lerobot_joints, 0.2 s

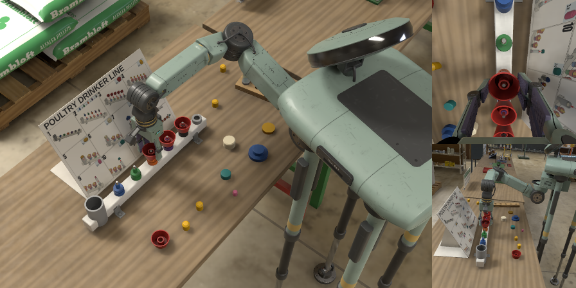R joints -2 111 -85 100 -69 91 -2, 511 406 111, 0 0 -100, 97 26 0, 52. Torso joints 590. Base. Camera -473 857 1528, 50 -35 -79, -58 -81 0
{"j1.pos": -2.2, "j2.pos": 110.5, "j3.pos": -85.1, "j4.pos": 99.9, "j5.pos": -69.0, "j6.pos": 91.1, "j7.pos": -2.0, "grip.pos": 43, "t1.pos": 589.8, "forward.pos": 0.0, "left.pos": 0.0, "turn_left.pos": 0.0}

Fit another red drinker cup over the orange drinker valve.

{"j1.pos": -2.2, "j2.pos": 110.0, "j3.pos": -85.9, "j4.pos": 100.5, "j5.pos": -69.7, "j6.pos": 90.3, "j7.pos": -1.7, "grip.pos": 35, "t1.pos": 589.8, "forward.pos": 0.0, "left.pos": 0.0, "turn_left.pos": 0.0}
